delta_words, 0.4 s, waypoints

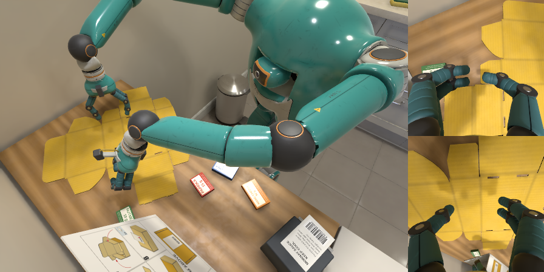R -320 574 530, 5 99 -11, 94 -1 33, 80, tips 0 -49 145, 12 48 147, -12 48 147. L -249 579 286, -51 85 -10, -30 -6 95, 20, tips 0 19 129, 12 -18 131, -12 -18 131. Base. Camera 655, 1 80 60, 100 -1 0

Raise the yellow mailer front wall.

R up 1 tipaway 0 open 1t500500500i500500500m500500500 L left 5 down 10 near 5 tipaway 0 close 1t500500501i500500500m500500500 B500500500
